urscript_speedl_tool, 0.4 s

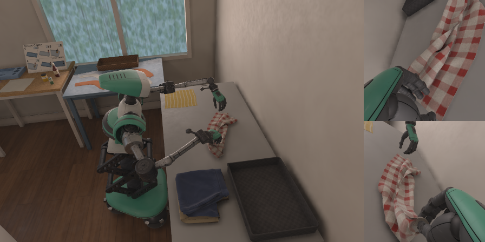R 119 1029 1075, 12 97 19, 53 -22 82, 0, tips 16 45 122, 21 59 125, 4 59 125, -13 53 122, -28 55 109. L 210 1117 1543, 1 100 -1, -56 1 83, 31, tips 15 -24 124, 21 -70 126, 4 -70 126, -13 -71 122, -28 -74 109. Base. Camera 1173, -4 62 78, 100 6 0

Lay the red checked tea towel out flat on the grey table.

speedl(in_tool([0.000, 0.000, 0.000, 0.00, 0.00, 0.00]), a=5) # right
rq_move(255) # right
set_thumb([0.000, 0.000, 0.000]) # right
set_index([0.000, 0.000, 0.000]) # right
set_middle([0.000, 0.000, 0.000]) # right
set_ring([0.000, 0.000, 0.000]) # right
set_little([0.000, 0.000, 0.000]) # right
speedl(in_tool([-0.002, -0.005, 0.011, 0.01, 0.00, 0.04]), a=5) # left
rq_move(171) # left
set_thumb([0.000, 0.000, 0.000]) # left
set_index([0.000, 0.000, 0.000]) # left
set_middle([0.000, 0.000, 0.000]) # left
set_ring([0.000, 0.000, 0.000]) # left
set_little([0.000, 0.000, 0.000]) # left
set_base([0.000, 0.000, 0.000])
